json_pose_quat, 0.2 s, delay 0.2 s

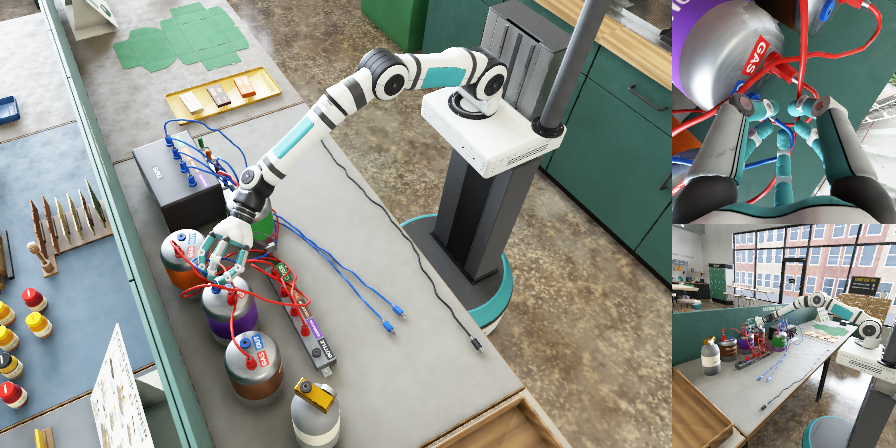R 937 156 226, 72 52 -46, 58 -10 81, 29, tips 0 -23 147, 21 -7 146, 12 18 146, -13 17 146, -22 -6 146. Base. Camera 1008 911 1285, -30 -56 -78, -88 47 0
{"arm": {"position": [0.937, 0.156, 0.226], "rotation": [0.130, 0.543, 0.659, 0.504], "gripper": 0.029, "thumb": [0.000, -0.023, 0.147], "index": [0.021, -0.007, 0.146], "middle": [0.012, 0.018, 0.146], "ring": [-0.013, 0.017, 0.146], "little": [-0.022, -0.006, 0.146]}, "base": [0.000, 0.000, 0.000]}

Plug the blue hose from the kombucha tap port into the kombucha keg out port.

{"arm": {"position": [0.905, 0.133, 0.231], "rotation": [0.131, 0.543, 0.659, 0.504], "gripper": 0.033, "index": [0.022, -0.007, 0.147], "middle": [0.014, 0.019, 0.147], "ring": [-0.016, 0.021, 0.147], "little": [-0.022, -0.008, 0.147]}}
